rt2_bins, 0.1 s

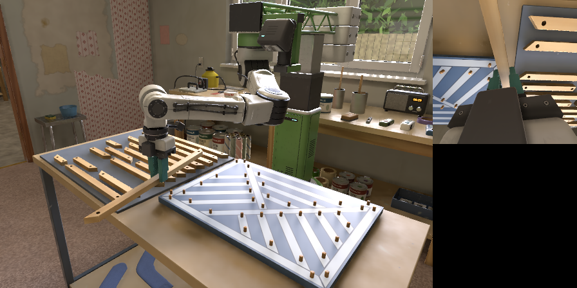R 867 58 84, 0 -1 -100, 23 -97 0, 21. Base. Camera 1324 698 468, -69 -63 -35, -67 74 0

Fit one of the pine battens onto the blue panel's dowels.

0 128 149 128 128 128 165 255 128 128 128
